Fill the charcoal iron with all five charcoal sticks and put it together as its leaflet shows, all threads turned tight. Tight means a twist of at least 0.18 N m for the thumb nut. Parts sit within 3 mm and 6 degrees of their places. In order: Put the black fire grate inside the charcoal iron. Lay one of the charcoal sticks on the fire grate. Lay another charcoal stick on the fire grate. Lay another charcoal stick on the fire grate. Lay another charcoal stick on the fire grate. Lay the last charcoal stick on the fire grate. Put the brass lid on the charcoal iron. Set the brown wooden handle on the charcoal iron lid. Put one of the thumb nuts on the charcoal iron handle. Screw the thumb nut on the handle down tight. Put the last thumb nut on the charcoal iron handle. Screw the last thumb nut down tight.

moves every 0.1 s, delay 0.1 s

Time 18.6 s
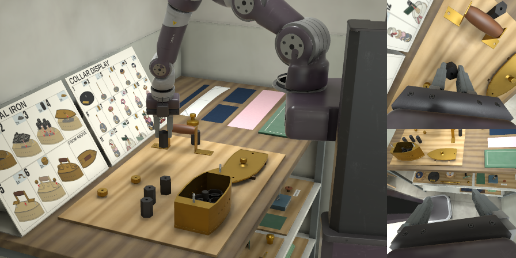C522 R639638666432573509514501599094e672530640 L478674674499599517600501503027e503555647

L530492443499484499500
L531492442499484500500
L532492443499484500500
L532493443499484500500
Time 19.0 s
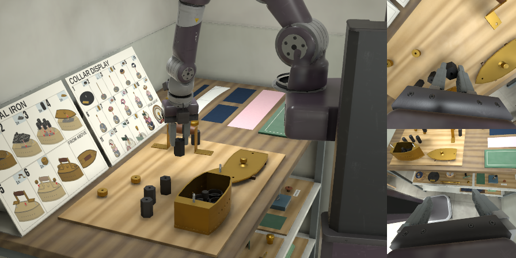C522 R639638666432573509514501599094e672530641 L489670651495599516596500527027e511547632

L531494444499484499500
L530494445499484499500
L529495447499485499500
L527499451499489499500
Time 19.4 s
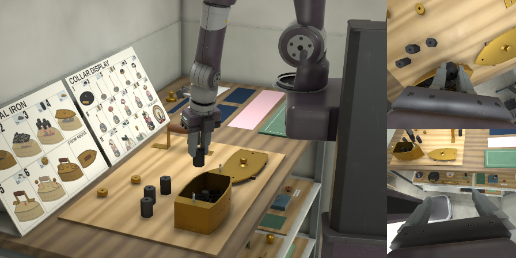C522 R639638666432573509514501599094e672530641 L502667626492599514587500549027e526544613

L524502457499492500500e518501474
L517506470e508504482
Re501499503 L510508483e501507490
L504506492e500505495
